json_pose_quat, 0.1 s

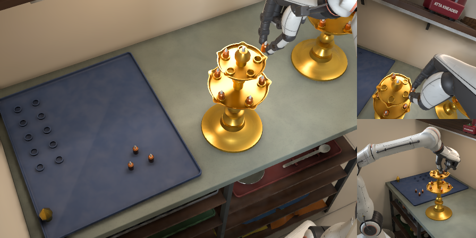R 486 -147 334, 12 27 -95, 96 -27 5, 4, tips 21 45 176, 23 76 178, 9 64 89, -14 61 80, -32 59 72. Base. Camera -40 506 1182, 46 -34 -82, -60 -80 -1
{"arm": {"position": [0.486, -0.147, 0.334], "rotation": [0.070, -0.785, -0.601, -0.133], "gripper": 0.004, "thumb": [0.021, 0.045, 0.176], "index": [0.023, 0.076, 0.178], "middle": [0.009, 0.064, 0.089], "ring": [-0.014, 0.061, 0.080], "little": [-0.032, 0.059, 0.072]}, "base": [0.000, 0.000, 0.000]}

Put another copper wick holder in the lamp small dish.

{"arm": {"position": [0.486, -0.145, 0.330], "rotation": [0.067, -0.786, -0.600, -0.133], "gripper": 0.000, "thumb": [0.022, 0.056, 0.174], "index": [0.025, 0.065, 0.174], "ring": [-0.014, 0.060, 0.080], "little": [-0.031, 0.059, 0.072]}}
